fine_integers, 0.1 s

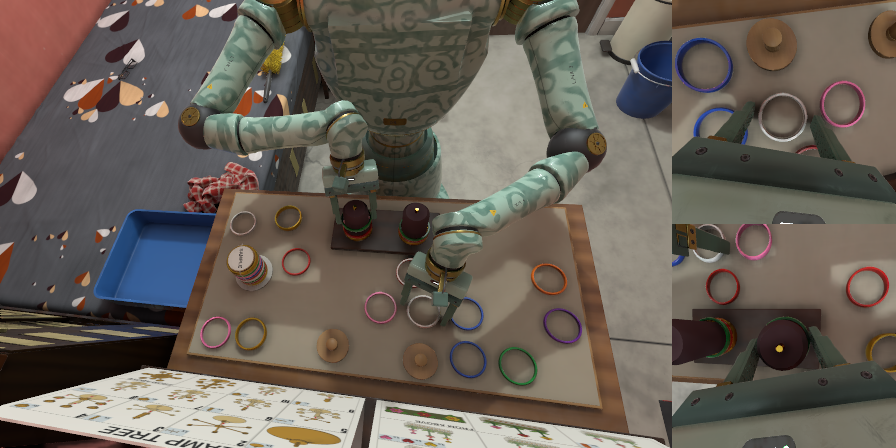R 448 -70 87, 41 9 -91, 23 -97 0, 68. L 628 88 30, 39 -16 -90, -39 -92 0, 78. Base. Camera 829 23 785, -45 -17 -88, -13 98 -12
44758,-7004,8734,-30035,-3429,-6540,6773,62790,8809,2998,29255,-5908,6549,7847,0,0,0

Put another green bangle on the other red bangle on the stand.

44707,-7006,6579,-30012,-3433,-6581,6282,62739,8810,2632,29248,-5902,6566,7847,12,23,2
